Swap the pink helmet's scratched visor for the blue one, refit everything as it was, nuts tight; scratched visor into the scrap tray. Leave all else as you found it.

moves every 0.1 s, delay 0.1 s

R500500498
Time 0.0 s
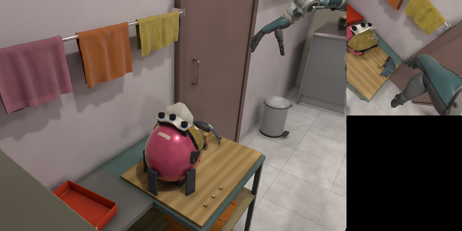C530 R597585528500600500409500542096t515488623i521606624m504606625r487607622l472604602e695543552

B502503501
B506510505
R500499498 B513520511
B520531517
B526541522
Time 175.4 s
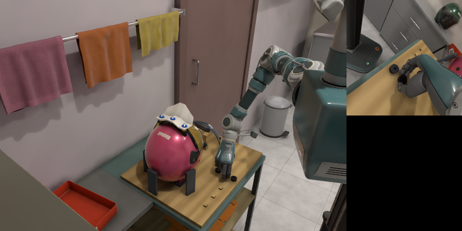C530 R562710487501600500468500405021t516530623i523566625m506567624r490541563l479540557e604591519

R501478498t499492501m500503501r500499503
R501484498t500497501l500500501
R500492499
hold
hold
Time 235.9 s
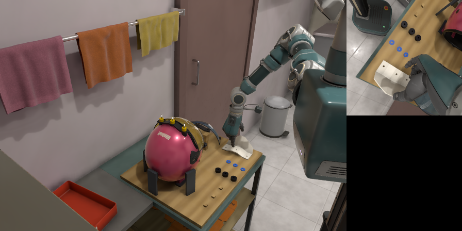C530 R580689528536584541447555435050t515504625i515593625m506544574r490540566l479539560e621570517

R479461467492501507500t500512500i500489500e516485493
R478461465491501508500t500510500i500489500e516486492
R478461465490502508500t500509500i500488500e514487493
R479462464490502508500t500508500i500489500
R479462465490502509500t500504500i500494500
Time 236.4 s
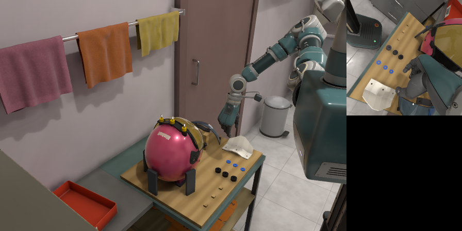C530 R568669512526592530440539431026t515519625i515575626m506544574r490540566l479539560e629562513

R479463464491501509500t500504500i500496500
R478462465491501509500t500503499i500496499
R477462465491501508500t500509498i501491498m500500498r500500498l500500498
R477463466490502508500t500501500i499500500m499500500r499500500l501500500
R473465467491502508500i500503501m500500501l500500501
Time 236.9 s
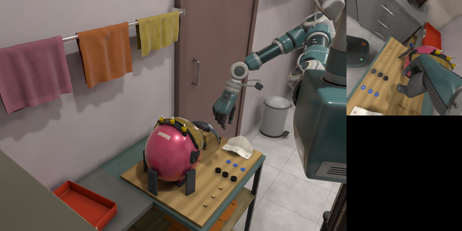C530 R556650494512598514434518427012t515527624i515564625m507544574r490540566l479539559e635558510

R469466469492503507500m500500501r500500501l500500501
R462469473494503505500t500499500
R457472478495504504500
R451478484497505503500
R449484489499506501500
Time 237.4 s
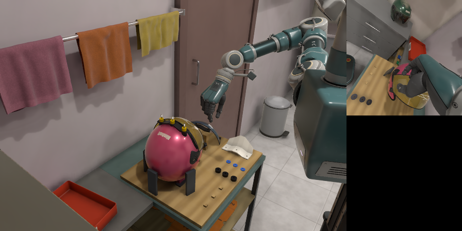C530 R538634479501600501429502430014t515526624i516567626m506544574r490540566l479539560e630564513

R450497497500507500500
R454509503500508501500
R467514505500507501500
R481511504500505501500
R494506502
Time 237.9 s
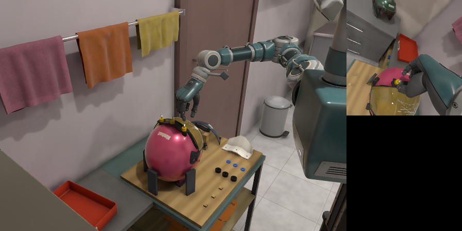C530 R514633478500600499421500439014t515526624i516567626m506544574r490540566l479539560e610581519

R499502500501501500500
hold
hold
R500505498
R500510498
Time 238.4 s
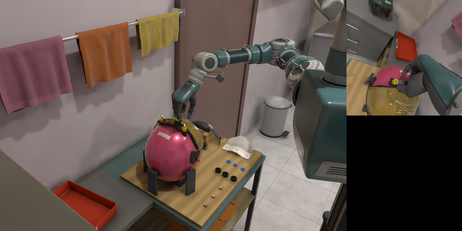C530 R513635479501600500419500441014t515526624i516567626m506544574r490540566l479539560e608583519

R500518499
R500521499
R501520499
R501514499
R501507498
